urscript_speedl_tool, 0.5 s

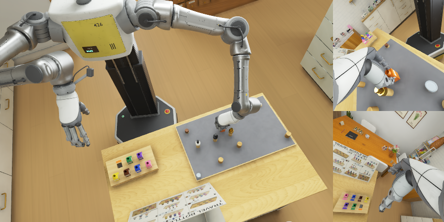R -374 706 369, 0 100 0, 5 0 -100, 104, tips 9 -10 133, 25 112 135, 7 113 135, -11 113 131. L 149 1194 579, 0 100 0, 99 0 14, 11, tips 15 -30 134, 17 -67 135, 7 -47 77, -11 -43 69. Base. Camera 1253, -11 86 50, 99 13 0

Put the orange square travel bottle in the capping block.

speedl(in_tool([0.000, 0.000, 0.000, 0.00, 0.00, 0.00]), a=5) # right
rq_move(0) # right
set_thumb([0.000, 0.000, 0.000]) # right
set_index([0.000, 0.000, 0.000]) # right
set_middle([0.000, 0.000, 0.000]) # right
set_ring([0.000, 0.000, 0.000]) # right
speedl(in_tool([0.000, 0.000, -0.088, 0.00, 0.00, 0.00]), a=5) # left
rq_move(255) # left
set_thumb([0.000, -0.002, 0.000]) # left
set_index([0.000, 0.001, -0.002]) # left
set_middle([0.000, -0.001, -0.010]) # left
set_ring([0.000, -0.002, -0.011]) # left
set_base([0.000, 0.000, 0.000])
